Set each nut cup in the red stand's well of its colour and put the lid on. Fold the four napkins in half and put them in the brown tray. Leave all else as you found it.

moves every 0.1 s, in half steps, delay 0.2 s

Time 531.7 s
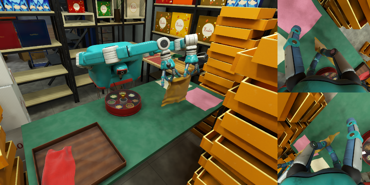C531 R550597445531592476442538572000t500503620i576500622m500515619r417500619e463564459 L590597474517596476558471424000t500497620i575500622m500486620r425500622e587569555

R499504502 L499502502
R497510505 L497510505e503500511
R496520507501500502500 L498520509501500502500
R495526510501500504500 L497524511
R494530514501500504500 L496530514502500501500
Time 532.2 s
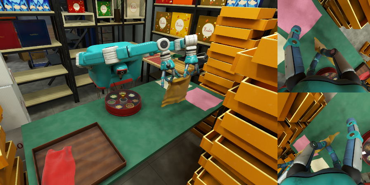C531 R550598445531592476442538572000t500503620i576500622m500515619r417500619e463565459 L590598474517596476558471424000t500497620i575500622m500486620r425500622e587569556

R493530517502498506500 L494530516502500501500
R489528518504498507500 L489528520503500503500
R487526521504498507500 L488526522505500503500
R485524521505498509500 L486524523505500503500
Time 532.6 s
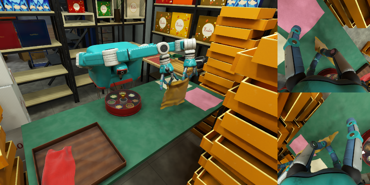C531 R549604448528593477440535572000t500503620i576500622m500515619r417500619e463567457 L589605477516596478558473423000t500497620i575500622m500486620r425500622e589571559

R484524524505498509500 L486524523505500503500
R487524525505498509500 L486524523503500503500
R486524523505498509500 L484524524503500503500
R486524523507498508500 L484522524505500503500
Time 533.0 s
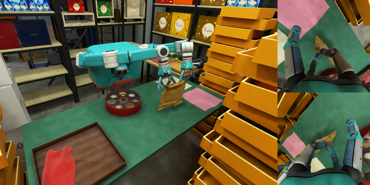C531 R546611452522596481437529572000t500503620i576500622m500515619r417500619e463570456 L587611481514597481559476423000t500497620i575500622m500486620r425500622e590574562

R484524524505498509500 L487522525506500505500
R484524524504498507500 L486524523506500505500
R486524523504496505500 L484524524505498503500
R485524521506496505500 L484524524505498503500
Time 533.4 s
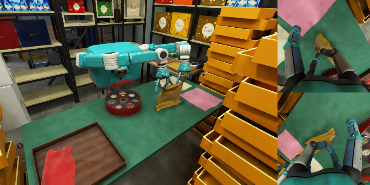C531 R543616457516598485435522572000t500503620i576500622m500515619r417500619e463572456 L584616486511598484559480422000t500497620i575500622m500486620r425500622e592576565

R485524521506496507500 L485524521506498505500
R486524523504496507500 L485524521506498505500
R486526523504496505500 L485524521505498503500
R484524522504496505500 L486524523503500503500
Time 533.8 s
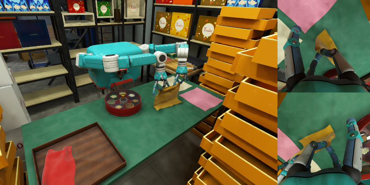C531 R540622462513599489432517571000t500503620i576500622m500515620r417500619e463575454 L581622491509599488561485422000t500497620i575500622m500486620r425500622e593578568

R484524522504496505500 L486524523504500505500
R485524521504496507500 L486524523506498505500
R485524521504496507500 L485524521505498503500
R486524523504496505500 L485524521505498503500
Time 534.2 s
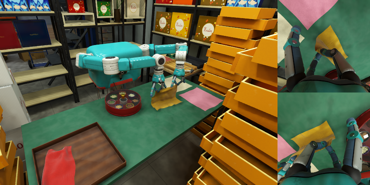C531 R537628467509599492429512570000t500503620i576500622m500515620r417500619e463578453 L578628495506599491562489422000t500497620i575500622m500486620r425500622e594580570

R486524523504496505500 L486524523505498503500
R484526522504496505500 L486524523506498505500
R484526522504496505500 L486526523506498505500
R485524521504496505500 L484524522
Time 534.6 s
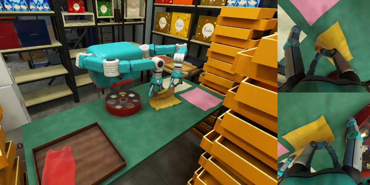C531 R534634471505600495427507568000t500503620i576500622m500515620r417500619e463581453 L575634500504600495563494423000t500497620i575500622m500486620r425500622e594582572

R485524521503496503500 L484524522502500501500
R484524522502496501500 L486524523502500501500
R484524522502496501500 L485524521502500501500
R487520519503496503500 L487520519502500501500
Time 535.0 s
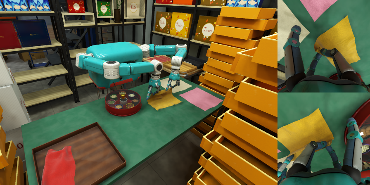C531 R531640476501600498425502566000t500503620i576500622m500515620r417500619e463585452 L571640504502600498564497423000t500497620i575500622m500486620r425500622e595585574

R490516516502496501500 L490514516
R493510511 L493510512501500502500
R493504506500498500500 L494506508
hold
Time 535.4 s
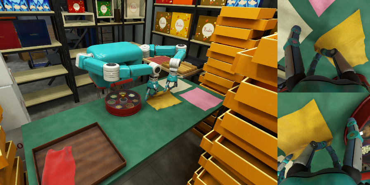C531 R529645480500600500423500563000t500503620i576500622m500515620r417500619e462587451 L569645508501600500564499423000t500497620i575500622m500486620r425500622e595586576

R499500502
R499498502
hold
L499498502
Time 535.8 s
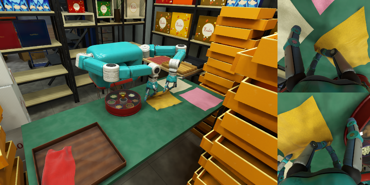C531 R528646480500600500422500563000t500503620i576500622m500515620r417500619e462588451 L568646509500600500564500423000t500497620i575500622m500486620r425500622e595587577

R499498502500498500500 L495500506
R497500503500496500500 L493500511500498500500
R498504507500492500500 L489502518
R497504509500490500500 L484506524500498500500
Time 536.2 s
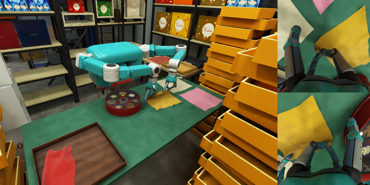C531 R528646481500600500422500562000t500503620i576500622m500515620r417500619e462588451 L568647510500600500564500423000t500497620i575500622m500486620r425500622e595587577

R497506509500490500500 L481508529500496500500
R497506509500490500500 L480508529e500494513
R495506510500490500500e502514501 L480508529500496500500
R495506512500490500500 L481506527
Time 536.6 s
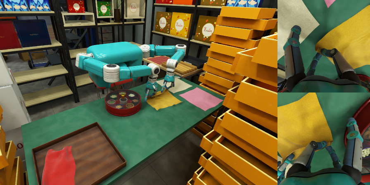C531 R527648482500600500417500556000t500503620i576500622m500515620r417500619e462589451 L564649515500600500566500425000t500497620i575500622m500486620r425500622e596587580

R497504509500490500500 L485506525
R498504507500492500500 L487504521500498500500
R497502505500494500500 L489502514
R497500505500496500500 L492500509
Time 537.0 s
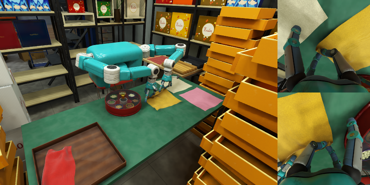C531 R527650484500600500414500550000t500503620i576500622m500515620r417500619e463591451 L561650520500600500567500426000t500497620i575500622m500486620r425500622e596586583

R499498502 L495500506
hold
hold
hold
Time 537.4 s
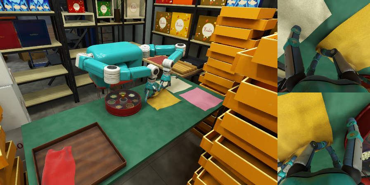C531 R527650485500600500412500548000t500503620i576500622m500515620r417500619e463591452 L560651521500600500568500427000t500497620i575500622m500486620r425500622e596587584

R499496498 L503496497
R501496496500502500500 L508496491
R504496493500506500500 L512496486
R507498489500508500500 L513494481500502500500
R507498489500508500500 L516494476
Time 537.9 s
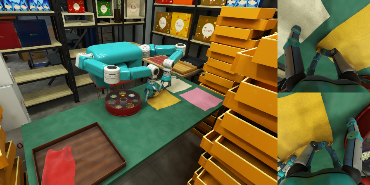C531 R527650484500600500413500549000t500503620i576500622m500515620r417500619e463591452 L561651520500600500568500427000t500497620i575500622m500486620r425500622e596587583

R507498488500508500500 L518494476500502500500
R507498488499508498500 L518494476
R507498489499508498500 L518494476499502498500
R507498488500508500500 L518494476499502498500
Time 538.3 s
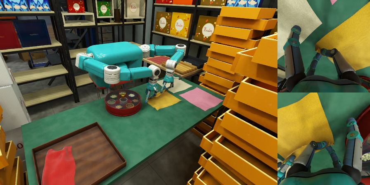C531 R529650481500600500416500555000t500503620i576500622m500515620r417500619e463591452 L565650515500600500567500426000t500497620i575500622m500486620r425500622e596587581

R507500489500506500500 L518496476500502500500
R507500489500508500500 L518498476500502500500
R507500489500508500500 L518500476500502500500
R507500489498508501500 L518502476500504500500
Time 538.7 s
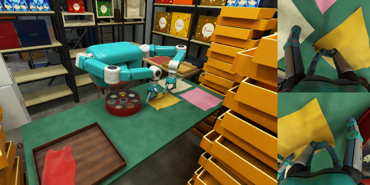C531 R530651478500600500419500559000t500503620i576500622m500515620r417500619e463592452 L569650509500600500566500425000t500497620i575500622m500486620r425500622e595588577

R507502489498508501500 L518502476
R507502489499508498500 L518504476499502498500
R507502489499508498500 L516504476498504499500
R507502488500508500500 L516504476
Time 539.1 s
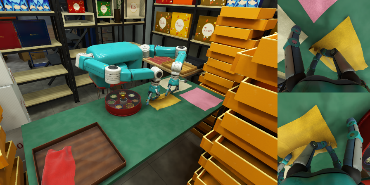C531 R532652476500600500423500564000t500503620i576500622m500515620r417500619e464592453 L573651504500600500565500424000t500497620i575500622m500486620r425500622e595589573

R507502489500508500500 L516506476500502500500
R506502492500506500500 L515506479500502500500
R504500493500504500500 L512502484500504500500
R503500497500504500500 L508500491
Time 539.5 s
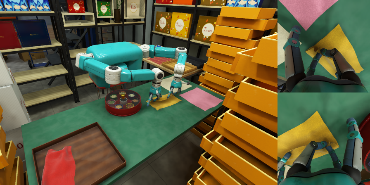C531 R534653473500600500427500569000t500503620i576500622m500515620r417500619e464593454 L576653498500600500563500422000t500497620i575500622m500486620r425500622e594591569

R501498498 L505498494
L501498498
hold
hold
